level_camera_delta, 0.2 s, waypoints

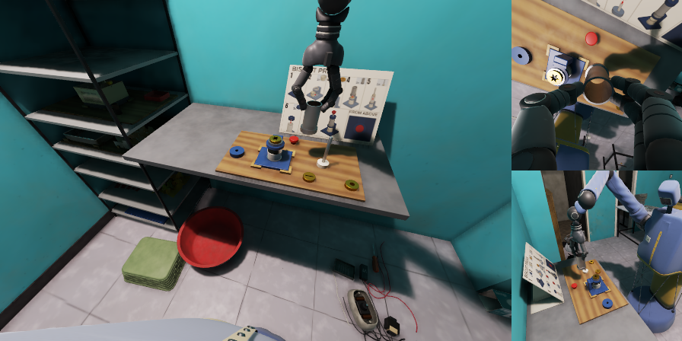R 190 247 593, 1 100 -1, 100 -1 4, 41, tips 0 -32 176, 15 32 178, -15 32 178. Base. Camera 472, 0 68 74, 100 0 0

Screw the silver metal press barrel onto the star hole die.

R442496483499463501485t500514496i500489497m500489497 B500500500
